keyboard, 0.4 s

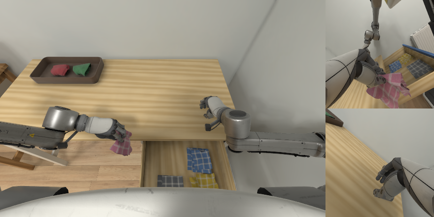R 208 578 374, -4 96 28, -15 -28 95, 27, tips 15 29 134, 25 72 135, 6 72 135, -11 72 132. L -179 562 224, 40 92 0, -92 40 0, 0, tips 16 -38 135, 25 -53 135, 6 -54 136, -11 -51 132. Base. Head 0 56. Camera 1521, 0 83 56, 100 0 0

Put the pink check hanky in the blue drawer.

L> a14 f20 s13
